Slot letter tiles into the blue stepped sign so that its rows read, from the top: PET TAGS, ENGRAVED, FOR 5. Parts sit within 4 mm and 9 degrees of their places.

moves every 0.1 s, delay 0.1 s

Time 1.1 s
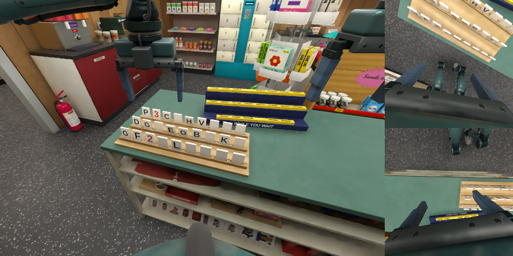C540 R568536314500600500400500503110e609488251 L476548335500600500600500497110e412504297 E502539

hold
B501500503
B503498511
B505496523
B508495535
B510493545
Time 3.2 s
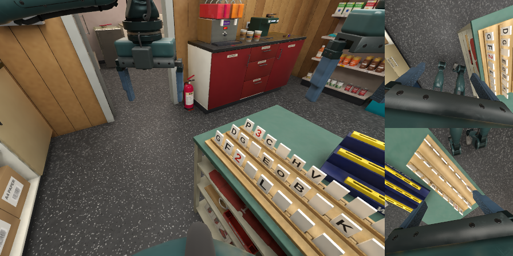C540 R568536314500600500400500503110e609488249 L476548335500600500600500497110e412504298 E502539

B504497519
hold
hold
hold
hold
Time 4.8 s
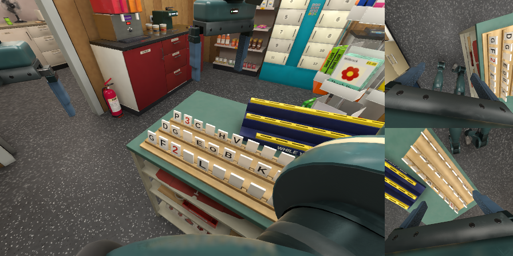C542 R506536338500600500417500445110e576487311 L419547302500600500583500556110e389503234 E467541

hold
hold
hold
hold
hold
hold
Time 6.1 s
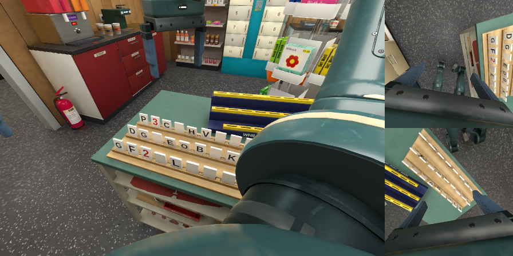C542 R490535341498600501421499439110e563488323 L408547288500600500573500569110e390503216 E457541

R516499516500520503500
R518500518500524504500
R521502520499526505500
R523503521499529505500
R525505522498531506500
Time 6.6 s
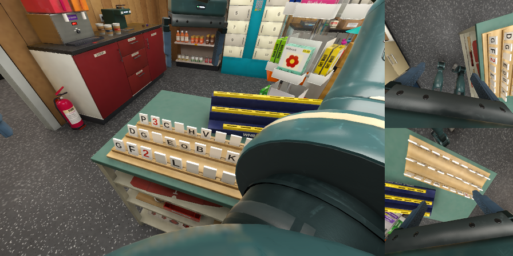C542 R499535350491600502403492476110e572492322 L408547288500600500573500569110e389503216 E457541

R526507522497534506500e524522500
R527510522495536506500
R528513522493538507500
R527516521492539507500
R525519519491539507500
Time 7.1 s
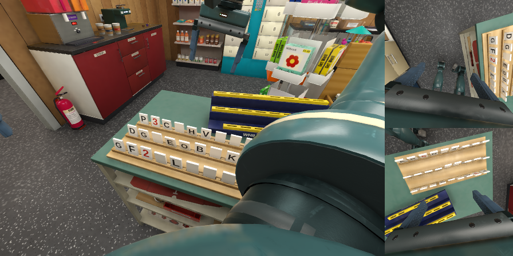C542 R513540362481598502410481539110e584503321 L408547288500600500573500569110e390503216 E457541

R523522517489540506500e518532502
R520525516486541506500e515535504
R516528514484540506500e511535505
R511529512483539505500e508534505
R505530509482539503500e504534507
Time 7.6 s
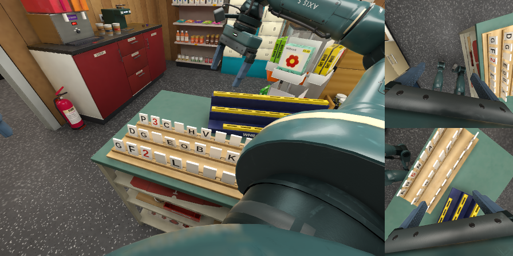C542 R523553370469595496461491591110e593520323 L408547288500600500573500569110e389503216 E457541

R499530507481537502500e499534510
R492530506480535501500e494534514
R486529505480534499500e489532515
R480528503480532497500e486530516
R475526501481530495500e482525517 Le500499500
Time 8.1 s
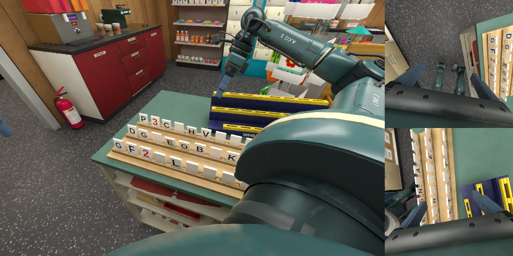C542 R520568373462592486524524594110e591537328 L408547288500600500573500569110e389503216 E457541

R470522500482529494500e479520518
R467518499483528492500e474516520
R465515498484526490500e471513520
R465511497487524489500e471508518
R465507497490524488500e469502518
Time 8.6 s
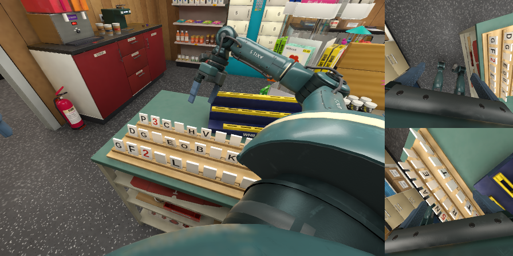C542 R504578373465591476568542561110e579548338 L408547288500600500572500569110e390503216 E457541

R467505497492523487500e470497516
R468501497494522487500e471494514
R471499498497521487500e471490513
R473496498499521487500e472489511
R476494499501520487500e474487509
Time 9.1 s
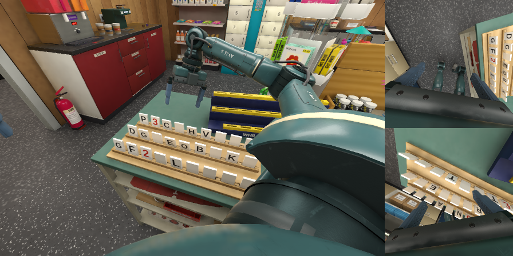C542 R488579371477595477593528524110e564546346 L408547288500600500573500569110e390503216 E457541

R478493500502519488500e475485508
R481492501503519489500e476484506 Le500500499
R484491501504517491500e479483504
R486490502506516492500e481484503
R488490502506515493500e483485502
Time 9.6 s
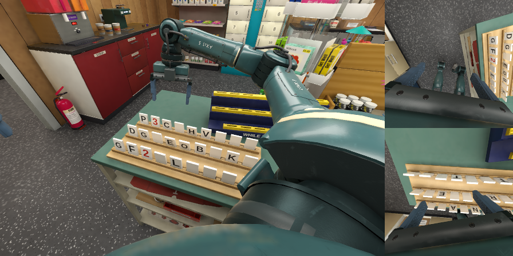C542 R477575371491599487599509492110e551538349 L408547288500600500572500569110e390503216 E457541

R490491502506513494500e485484501
R493492502505511495500e489487500
R494492502504509496500e492489499
R496494502504508497500
R497495502503506498500
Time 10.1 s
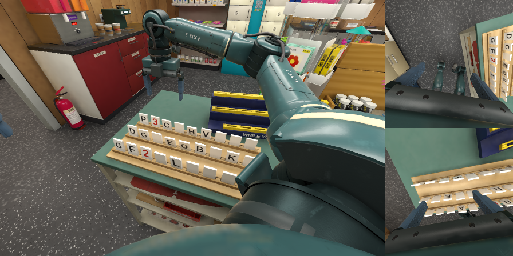C542 R473571373499600497596501472110e544531350 L408547288500600500572500569110e390503216 E457541

R498497501502503499500
hold
hold
R503500499500500500460
R507500497500500500460
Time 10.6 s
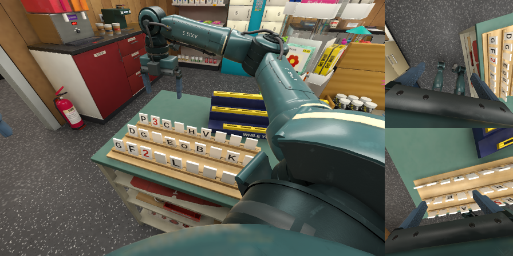C542 R472570373500600500595500468110e542530350 L408547288500600500573500569110e390503216 E457541

R518500494500500500460
R529500490500500500460
R544500486500500500460
R553500482500500500460
R559503480499500500460
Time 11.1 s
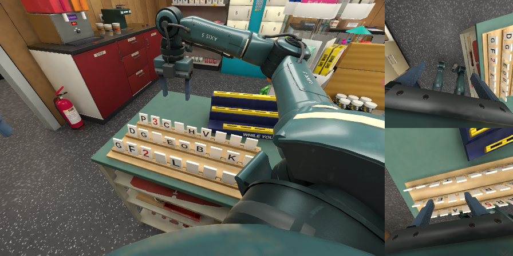C542 R487570368500600501595500468069e554531348 L408547288500600500573500569110e390503216 E457541

R559506479499500500460
R557514480499500500466
R552519482
R541520486
R530517490
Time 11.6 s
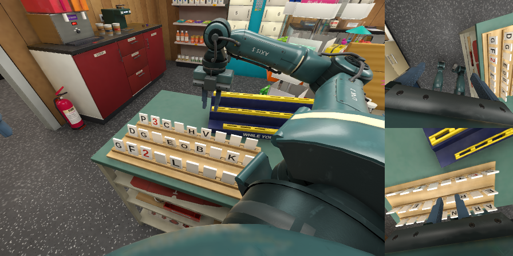C542 R515576358499600500595501468024e583538336 L408547288500600500573500569110e390503216 E457541

R518511494
R509506497500500499500
hold
hold
R500500500
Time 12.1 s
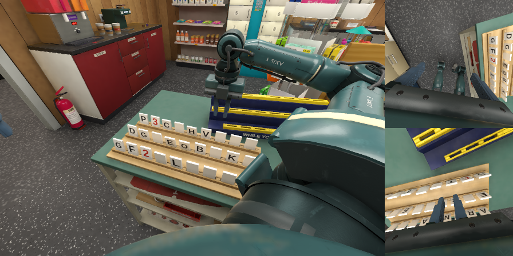C542 R522580356500600500595500468022e591540329 L408547288500600500572500569110e390503216 E457541

hold
R500499500
R497495499500498500500
R492492499500496500500
R479493497500489501500
R465497495500480501500
R451499492500472501500e466490525
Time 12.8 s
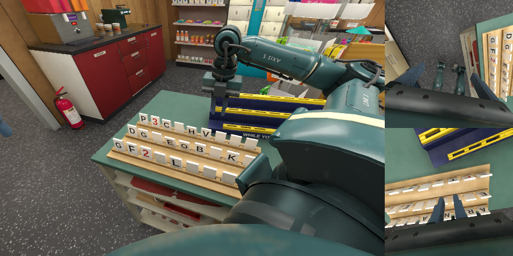C542 R518577355500600500597501475022e588539332 L408547288500600500573500569110e390503216 E457541

R440500490500466502500e457487528
R435499489500463503500
R433500489500462502500
R432500488499462502500
R433500488499462503500
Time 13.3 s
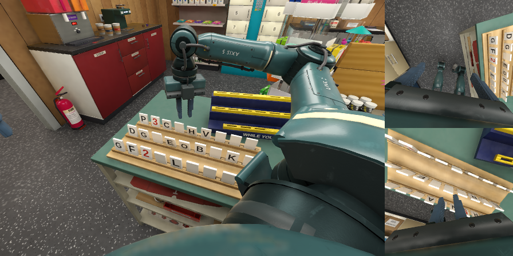C542 R488577350497600499594503534022e564534345 L408547288500600500573500569110e390503216 E457541

R434500488499462503500
R435500489499463502500
R441502490498466501500
R448507491498470501500
R462517494499478502500
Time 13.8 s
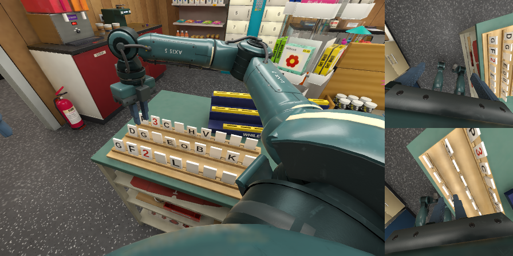C542 R455578344497600493553507584022e531533350 L408547288500600500573500569110e390503216 E457541

R475526496500486502500e478508497
R489530499500493501500
R496530500
R499524501
R500518500
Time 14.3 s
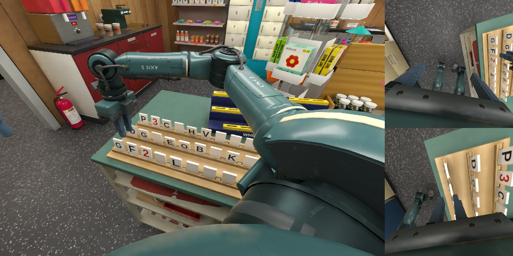C542 R443590342497600491531509594022e520537349 L408547288500600500573500569110e390503216 E457541

R500510501
R501506500
hold
R500500500
hold
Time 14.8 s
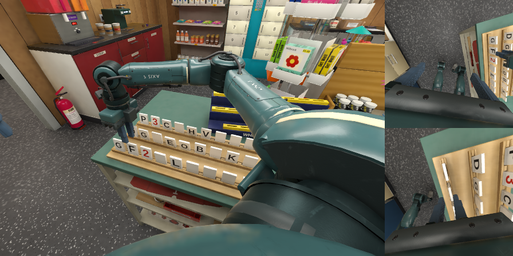C542 R443595342497600492532509594022e520540349 L408547288500600500573500569110e390503216 E457541

hold
R500506499
R499513499
R499520499
R500521500
R501519500
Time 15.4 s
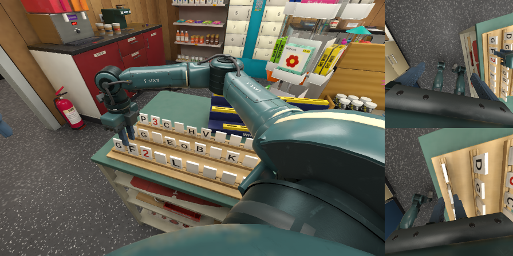C542 R443600342497600491532509594022e520542349 L408547288500600500572500569110e390503216 E457541

R500514500
R500509500
R500504500500500500478
hold
hold
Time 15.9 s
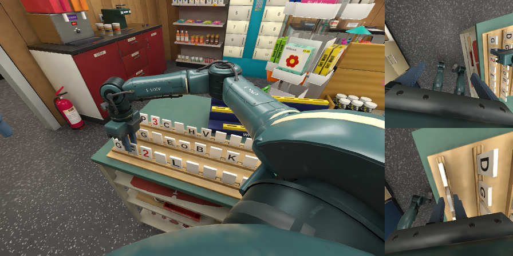C542 R443606341497600491532509594020e520545348 L408547288500600500573500569110e390503216 E457541

hold
hold
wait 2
R500495500
R500488500
R500474500
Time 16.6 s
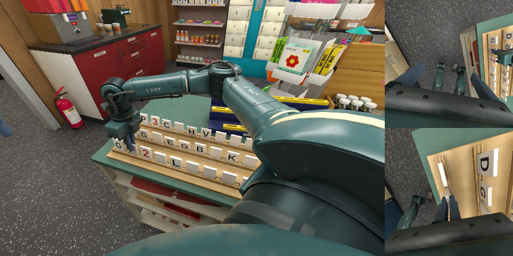C542 R443606341497600491532509594006e520545348 L408547288500600500573500569110e390503216 E457541

R501460501
R507451502
R516451505500499500500
R532459511501498499500
R546469516501498499500
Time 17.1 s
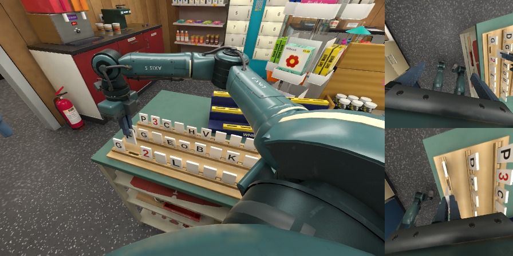C542 R446586343496600492531509595006e523536349 L408547288500600500573500569110e390503216 E457541

R557483520501498499500
R563493522501497499500
R566499523501497499500e560502494
R566500523501497499500e559502489
R566500522501497499500e556505485
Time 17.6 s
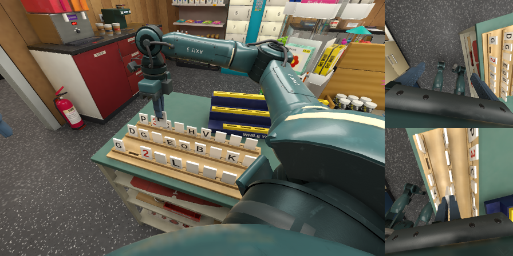C542 R475577353497600494527506596006e550534349 L408547288500600500573500569110e390503216 E457541

R565501523502497499500e554507481
R565501523502497499500e550507478
R565500523502497499500e546505475
R566500522501497498500
R565500522501497499500
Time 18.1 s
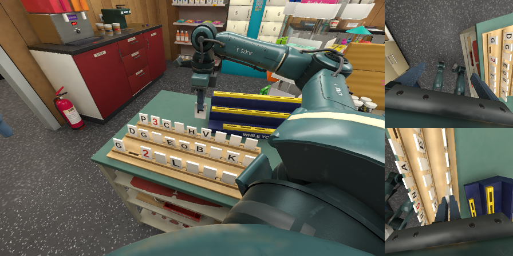C542 R509577365498600497522503598006e578537339 L408547288500600500573500569110e390503216 E457541

R560500521502497499500
R553502519
R540509514501498499500
R527517510
R514525506
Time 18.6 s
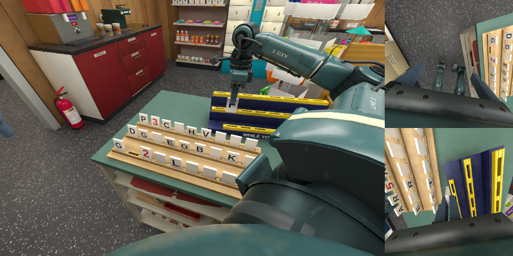C542 R537579375500600499517501598006e593541327 L408547288500600500573500569110e390503216 E457541

R505528502
R501525500
R500519500
R500511500
R500506500
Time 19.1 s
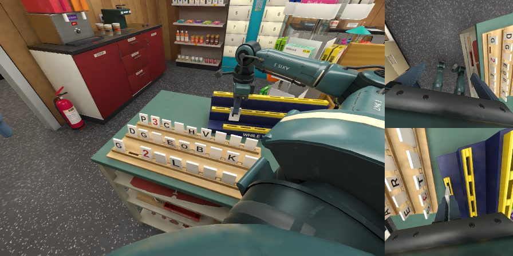C542 R541591377500600499517501599006e595541325 L408547288500600500572500569110e390503216 E457541

hold
hold
hold
R499505500
R499511500501500501500
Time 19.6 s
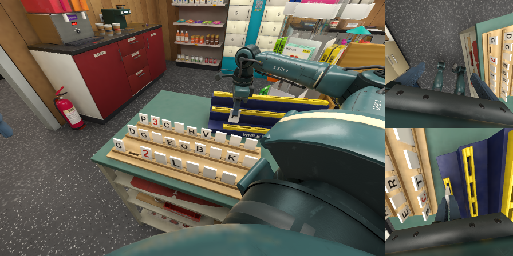C542 R541593377500600500517500599006e595541324 L408547288500600500573500569110e390503216 E457541

R499513500
R499511500500499501500
R500510500
R501510500500500501500
R502509500
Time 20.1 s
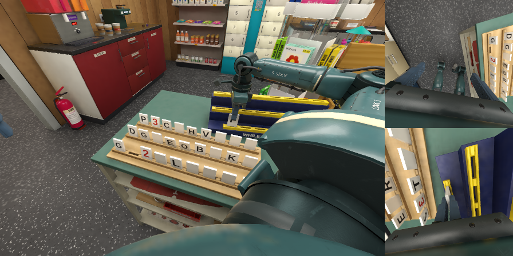C542 R541599377499600500516500599006e595541324 L408547288500600500573500569110e390503216 E457541

R502510499
R500509500
R499506500
R499505500
hold
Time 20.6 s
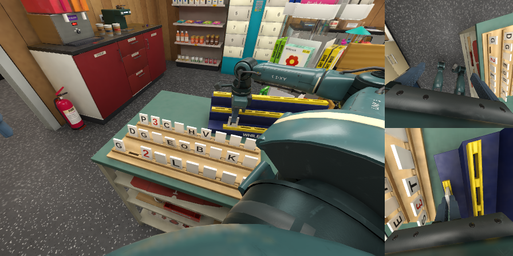C542 R541602377499600500516500599006e596541324 L408547288500600500573500569110e390503216 E457541

hold
R500502500500500500516
R500500500
R500493500
R500485499
R499475499
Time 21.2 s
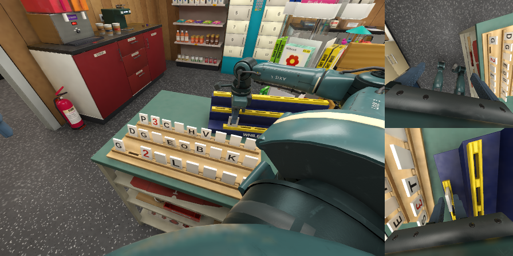C542 R541601376499600500516500599022e596541324 L408547288500600500572500569110e390503216 E457541

R496468496500501500500
R488471487500503500500
R480480478499505500500
R472490470499507499500
R469497466499508499500
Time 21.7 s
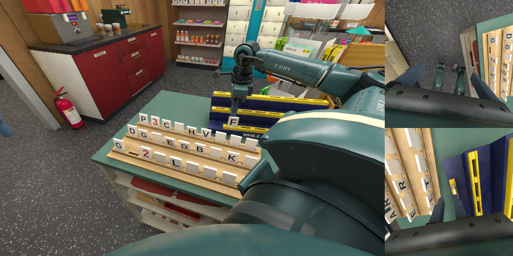C542 R537588371499600500520500598022e596541324 L408547288500600500573500569110e390503216 E457541

R473501470499507500500
R480504478499506500500
R488512488
R494519495
R499521499
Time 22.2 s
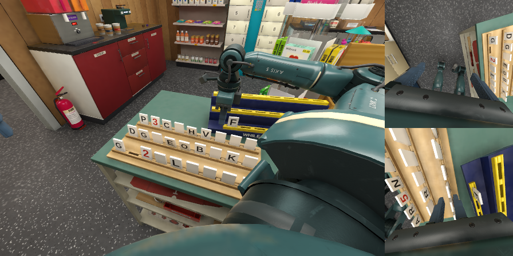C542 R525590358500600499531501595022e593541327 L408547288500600500573500569110e390503216 E457541

R500519500
R500513500
R500506500
R501502500
hold
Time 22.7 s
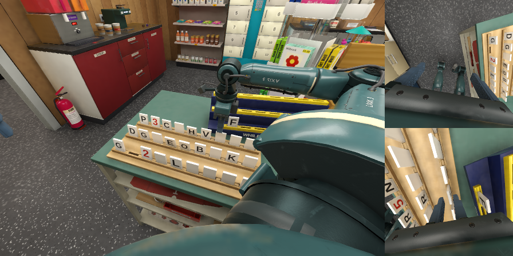C542 R525597358500600499531501595022e593541327 L408547288500600500573500569110e390503216 E457541

R500500500
hold
hold
R502505500500501500500
R504511499501501500500
R503516499
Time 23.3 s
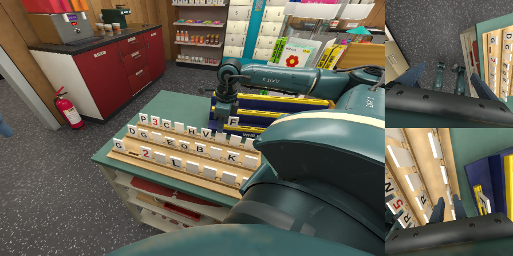C542 R525598358500600499531501595022e593541327 L408547288500600500572500569110e390503216 E457541

R501517499
R500516500
R500512500
R500507500
R500503500500500500478
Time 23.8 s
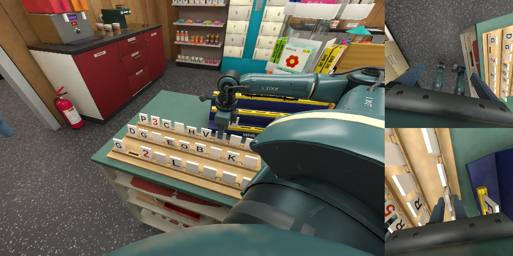C542 R526606358500600500532500595022e593541326 L408547288500600500573500569110e390503216 E457541

R500501500
hold
hold
hold
hold
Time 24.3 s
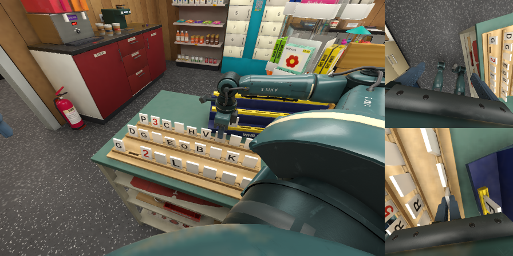C542 R526607357500600500532500595006e593541326 L408547288500600500573500569110e390503216 E457541

hold
R500496500
R500489500
R501474500500501501500
R503460501500504501500
R508451505500511500500
R515448510499520500500
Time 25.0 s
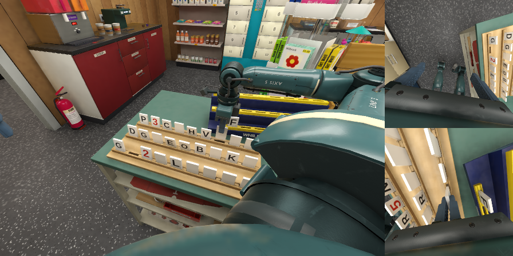C542 R526597358499600500534500594006e595541325 L408547288500600500573500569110e390503216 E457541

R523449515499531500500
R530454519499540500500
R534466521499546500500
R535478522499548500500
R536489523500549500500e506502494
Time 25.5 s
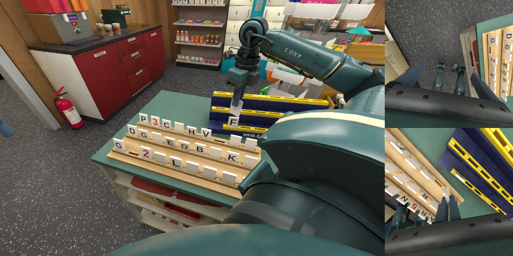C542 R539573366498600499580502560006e597540323 L408547288500600500573500569110e390503216 E457541

R535497523500548500500e506503494
R536500524500548500500e505503494
R535501524500548500500e503500496
R535501523501548500500e503500497
R535501523501548500500e501500499
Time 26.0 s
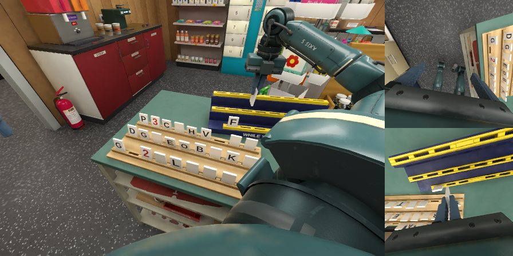C542 R557570378497600500597503478006e599540320 L408547288500600500573500569110e390503216 E457541

R536500523501548500500e499501501
R535500523501548500500
R535500523501548500500
R534500523501547500500
R532500521501543500500
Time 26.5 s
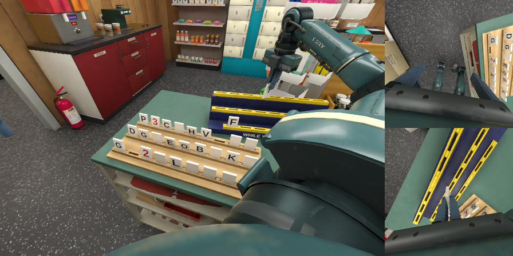C542 R576570390498600504546504411006e598540321 L408547288500600500572500569110e390503216 E457541

R529500518501539500500
R521500514501529500500
R514500509500520499500
R507500505500510499500
R503500502500504500500
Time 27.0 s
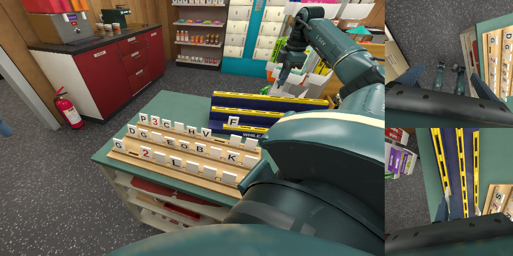C542 R588570399500600505487505401006e594539325 L408547288500600500573500569110e390503216 E457541

R500502501
R500505500
R500506500
R500505500
R500503500
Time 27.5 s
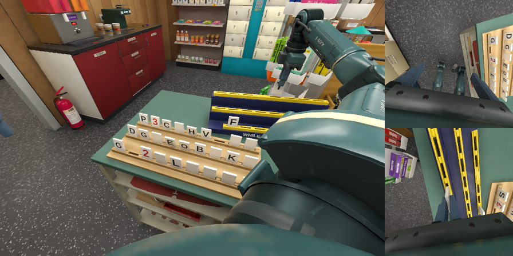C542 R589572399501600505483505402006e594539325 L408547288500600500573500569110e390503216 E457541

hold
hold
hold
R502503501501500499500
R503506501
R503507501
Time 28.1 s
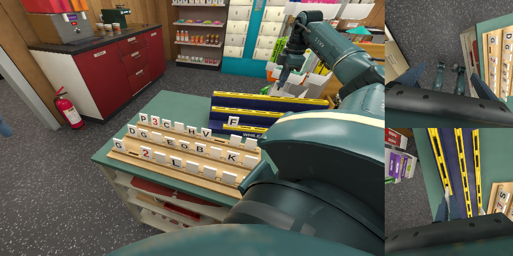C542 R590573399501600505483505402006e595539325 L408547288500600500573500569110e390503216 E457541

R502506501
R500507501
R499508500
R498509500499500500500
R499509501498500500500
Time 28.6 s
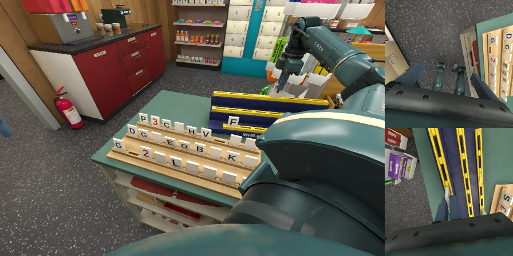C542 R590577400502600506483506402006e596540324 L408547288500600500573500569110e390503216 E457541

R500508501
R501507501499500500500
hold
R501504500499500500500
hold
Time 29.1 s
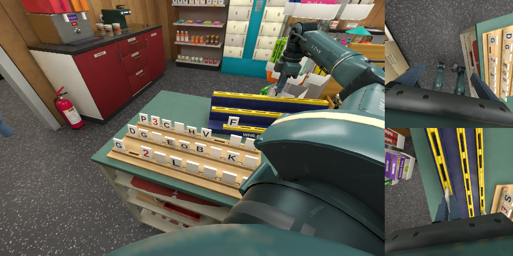C542 R590580400501600504483504402006e595540325 L408547288500600500573500569110e390503216 E457541

hold
R500502500500500500516
R500499500
R500493500
R500485499
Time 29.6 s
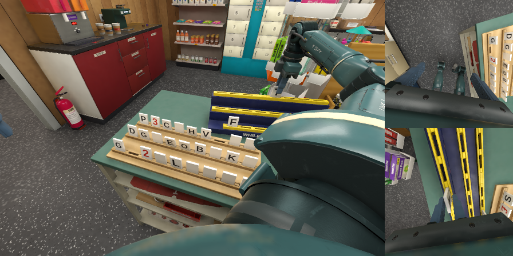C542 R590579400501600504483504402022e595540324 L408547288500600500572500569110e390503216 E457541

R498478499500499500500
R494475498500497500500
R483482496500489500500
R469491492500481500500
R452497487499471499500
